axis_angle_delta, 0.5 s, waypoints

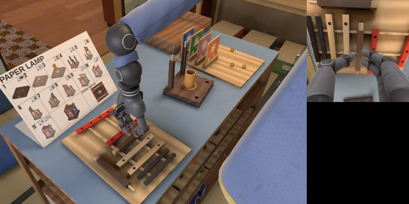R 578 96 85, 0 0 -100, 98 21 0, 15, tips 0 -20 177, 15 18 178, -15 18 178. Base. Camera 29 404 797, 60 -43 -68, -58 -81 0

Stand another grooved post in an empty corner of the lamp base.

position: 0.4 -0.3 -2.7; rotation: -0.26 -0.59 0.76 0.1; gripper: 1.5; thumb: 0.0 0.1 0.0; index: 0.0 0.0 0.0; middle: 0.0 0.0 0.0
base: 0.0 0.0 0.0
